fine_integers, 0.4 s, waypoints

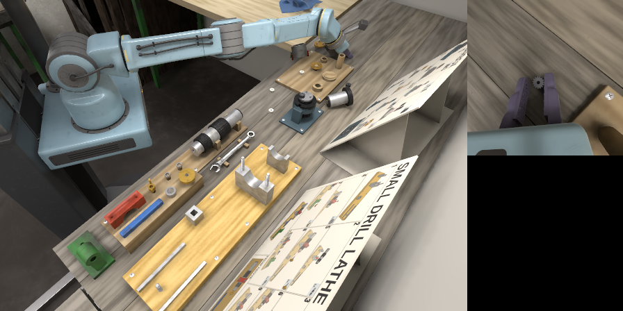R 925 48 15, 71 -8 -70, -11 -99 0, 23. Base. Camera 254 -739 636, 17 60 -78, 95 -30 -2
92472,4846,1491,28539,-1655,11987,2271,0,0,0

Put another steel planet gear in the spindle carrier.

92476,4808,1575,28516,-1664,12016,1171,-14,-3,-1
